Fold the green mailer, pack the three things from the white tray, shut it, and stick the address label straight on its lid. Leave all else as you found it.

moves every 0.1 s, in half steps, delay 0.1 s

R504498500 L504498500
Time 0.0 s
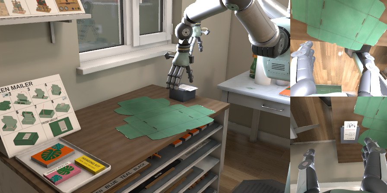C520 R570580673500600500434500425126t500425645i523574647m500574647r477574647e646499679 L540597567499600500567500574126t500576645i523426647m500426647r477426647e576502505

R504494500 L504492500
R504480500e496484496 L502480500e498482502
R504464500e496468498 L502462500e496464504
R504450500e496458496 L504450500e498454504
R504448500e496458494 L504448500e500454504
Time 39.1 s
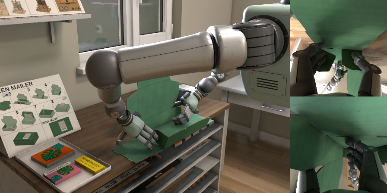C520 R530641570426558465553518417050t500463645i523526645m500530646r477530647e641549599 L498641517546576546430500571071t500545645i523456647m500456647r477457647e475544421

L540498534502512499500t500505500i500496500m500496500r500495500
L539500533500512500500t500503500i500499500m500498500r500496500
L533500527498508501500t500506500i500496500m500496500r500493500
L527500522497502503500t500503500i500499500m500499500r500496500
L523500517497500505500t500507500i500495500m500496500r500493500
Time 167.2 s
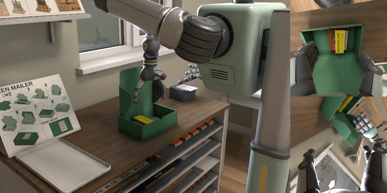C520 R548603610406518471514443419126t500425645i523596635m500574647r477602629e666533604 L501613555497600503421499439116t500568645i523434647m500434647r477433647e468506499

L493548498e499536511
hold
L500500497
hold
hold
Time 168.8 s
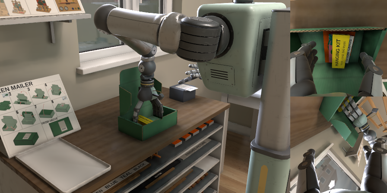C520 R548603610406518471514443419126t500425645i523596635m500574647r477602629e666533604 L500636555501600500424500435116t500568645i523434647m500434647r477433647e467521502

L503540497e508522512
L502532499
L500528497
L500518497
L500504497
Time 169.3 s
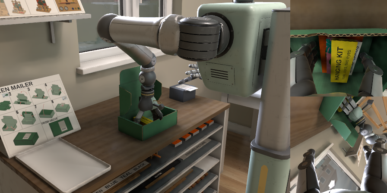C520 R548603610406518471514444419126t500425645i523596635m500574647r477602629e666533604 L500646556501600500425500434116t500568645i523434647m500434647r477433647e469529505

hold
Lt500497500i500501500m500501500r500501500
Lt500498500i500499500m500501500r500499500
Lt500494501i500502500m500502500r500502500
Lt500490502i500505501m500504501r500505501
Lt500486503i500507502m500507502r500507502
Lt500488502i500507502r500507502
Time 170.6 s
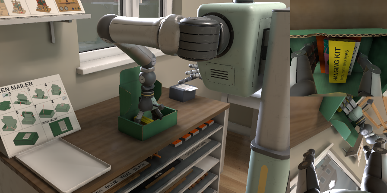C520 R548603610406518471514444419126t500425645i523596635m500574647r477602629e666533604 L500646556501600500425501434096t500555647i523441648m500441648r477440648e469529505

Lt500491500i500506500m500507500r500506500
Li500506500
Li500507500r500506500
L501498502500498500500t500489500m500507501
L502496506500494500500m500508501r500506501
L506496510500492500500
L508496512500492500500
L507498515500490500500
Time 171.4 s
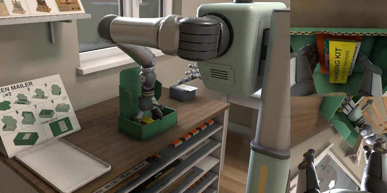C520 R548603610406518471514444419126t500425645i523596635m500574647r477602629e666533604 L501646557501600500427500431095t500555646i523442647m500442647r477442647e470530506

L508498512501492502500t500491500i500505500m500506500r500504500
L504498505501496502500t500497500i500502500m500502500r500501500
L500498500500498500500t500501500i500499500m500499500r500499500
hold
Li500499500m500499500r500499500
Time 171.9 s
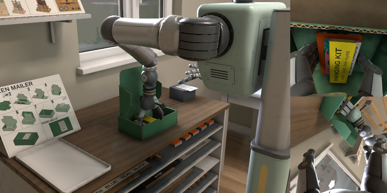C520 R548603610406518471514444419126t500425645i523596635m500574647r477602629e666533604 L502646560500600500431500427097t500557646i523442647m500442647r477442647e472531508

Lt500501500i500499500m500499500r500499500
Lt500503500i500497500m500497500r500497500
Lt500509500i500494500m500494500r500494500
Lr500494500
Lr500497500
Lt500503499
hold
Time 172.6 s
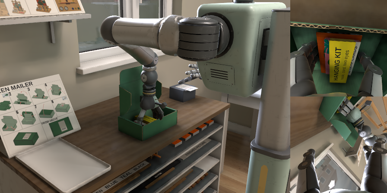C520 R548603610406518471514444419126t500425645i523596635m500574647r477602629e666533604 L502646560500600500431500427113t500566646i523435647m500435647r477435647e472531508

hold
hold
L503470495
L505440493
L505424493
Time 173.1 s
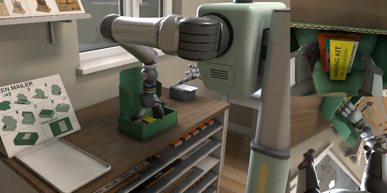C520 R548603610406518471514443419126t500425645i523596635m500574647r477602629e666533604 L502642560500600500431500427114t500566645i523435647m500435647r477435647e471530507

L506420492e497446490
L506424492e499444490
L505434493
L503460495
hold
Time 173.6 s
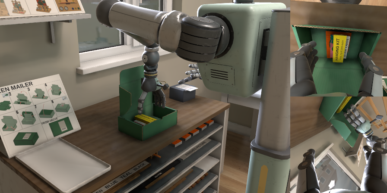C520 R548603610406518471514444419126t500425645i523596635m500574647r477602629e666533604 L504623558500600500431500427114t500566645i523435647m500435647r477435647e469516503

hold
L499500498
L500494497t500498500i500501500m500501500
L503466495503506503500t500494500i500505500m500504500r500504500
L505432493505514506500t500491500i500508500m500508500r500507500
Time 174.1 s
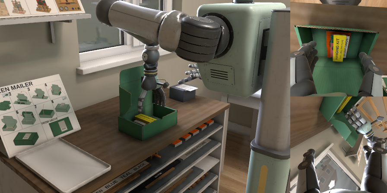C520 R548603610406518471514444419126t500425645i523596635m500574647r477602629e666533604 L504621558500600500431500428112t500566645i523435647m500435647r477435647e469515503

L508402491508520509500t500489500i500510500m500510500r500510500
L508384491508526512500i500511500m500511500r500510500e513416476
L506378495507534515500t500494500i500512500m500511500r500510500e525408476
L502384499507542520500t500495500i500512500m500511500r500510500e533410477
L494404505505548525500t500495500i500512500m500511500r500510500e540420482
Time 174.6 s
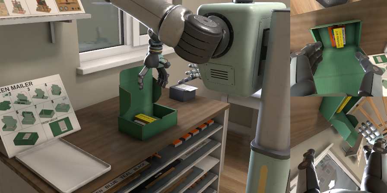C520 R548603610406518471514444419126t500425645i523596635m500574647r477602629e666533604 L505593557490599509415496447087t500554645i523451647m500450647r477449647e472496497

L489424512503552529500t500493500i500511500m500511500r500511500e552418484
L485436516505554530500t500492500i500505500m500511500r500511500e554426486
L482444516503554531500t500491500i500505500m500505500r500510500
L477452517503554531500t500490500i500504500m500504500r500504500
L473456521502554533500t500491500r500503500
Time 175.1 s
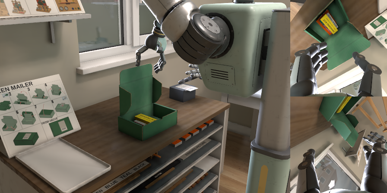C520 R548603610406518471514444419126t500425645i523596635m500574647r477602629e666533604 L501574562470593523405471493064t500546645i523462647m500463647r477464647e483475492

L465462530501552536500t500500499i500501500
L457468542500550540500t500497499i500504499m500504499r500504499
L448476553498548541500t500499500i500501500m500501500r500501500
R502498499 L441484558497544542500t500495500
L440490553498538541500i500501500m500501500r500501500
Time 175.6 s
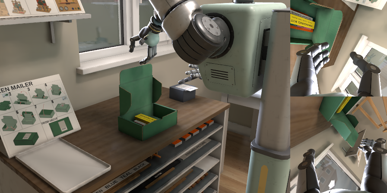C520 R548603610406518471514444419126t500425645i523596635m500574647r477602629e666533604 L489565574455579540428441535056t500540645i523466646m500466647r477466647e489470490

L450492546499532533500t500491499i500504499m500504499r500504499
L471494525500520518500t500498500i500499500m500499500r500500499
L491498505501506507500i500499500m500499500r500499500
hold
Lm500499500
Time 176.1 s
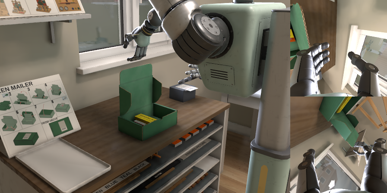C520 R548603610406518471514444419126t500425645i523596635m500574647r477602629e666533604 L480564582448570549449428548051t500535645i523466646m500466647r477467646e490472493

Lr500499500
hold
hold
L500500494
hold
hold
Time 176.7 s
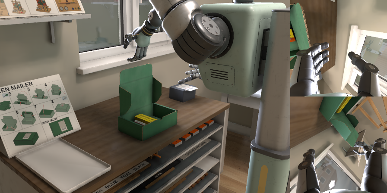C520 R548603610406518471514444419126t500425645i523596635m500574647r477602629e666533604 L480564582448570549449428547052t500536645i523466646m500466647r477466647e490472493

hold
L505510493
L511524488
L512526487500502500500
L511522488
L508516491
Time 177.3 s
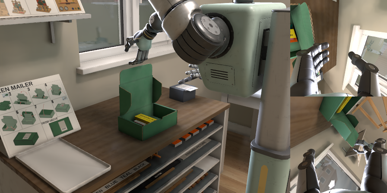C520 R548603610406518471514444419126t500425645i523596635m500574647r477602629e666533604 L482568581448570549449428548052t500536645i523466646m500466647r477466647e489473495

L506512492
L506508492501500502500
L509508489503500503500
L511508488504500505500
L514510486505500506500i500496501m500496501r500496501
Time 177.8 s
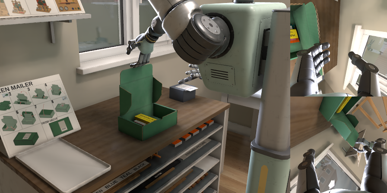C520 R548602610406518471514444419126t500425645i523596635m500574647r477602629e666533604 L484571579448569550450428547050t500536645i523468646m500468646r477468646e490474497

L517518483509500511500m500495501r500495501
L517526483512500514500i500494501m500494501r500493501
L511528488i500492501m500491501r500491501
L503526495503500503500i500488501m500488501r500488501
Li500486502m500485502r500485502
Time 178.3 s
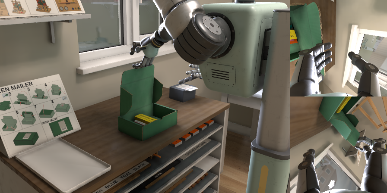C520 R549602609406517471514444419126t500425645i523596635m500574647r477602629e666533604 L488571575442561555456421542044t500536645i523474645m500474645r477474645e495474500

Li500484502m500483502r500483502
Li500482502m500482502r500481502
Li500481502m500480502r500480502
Li500480502m500479502r500479502
Li500484501r500483501
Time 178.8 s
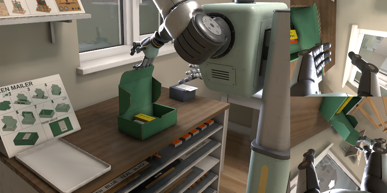C520 R548603609406518471514444419126t500425645i523596635m500574647r477602629e666533604 L488572575443561554455421542050t500536645i523468646m500468646r477468646e495474501

Li500492500m500491500
Li500497500m500496499r500496500
Li500501500m500500499r500499500
Li500504500m500503500r500502500
Li500506500m500505500r500504500
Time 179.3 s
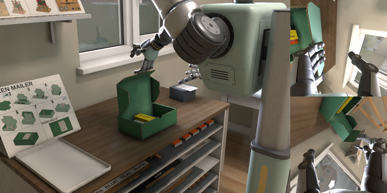C520 R548602610406518471514444419126t500425645i523596635m500574647r477602629e666533604 L488574576442561555456421542063t500536645i523454647m500455647r477455647e495475502

Li500507499m500506500r500506500
Li500507499m500506500r500506500
Li500506499m500505500r500505500
Lm500504500r500503500
Li500502500r500502499
